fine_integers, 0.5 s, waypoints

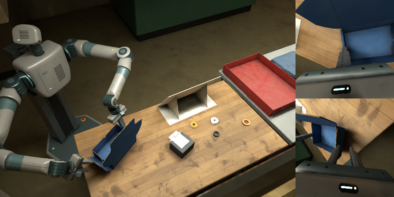R 665 -312 125, 2 54 -84, -2 -84 -54, 40. L 668 25 95, 25 6 -97, -4 -100 -7, 0. Base. Camera 1301 -605 1348, -38 55 -74, 84 55 -3
66512,-31247,12491,-25673,400,-179,3990,66836,2471,9488,-30488,783,-3790,0,0,0,0

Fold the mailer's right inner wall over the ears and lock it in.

66734,-25139,11086,-25665,337,-122,9168,66815,2437,8491,-30521,808,-3747,0,2,1,3
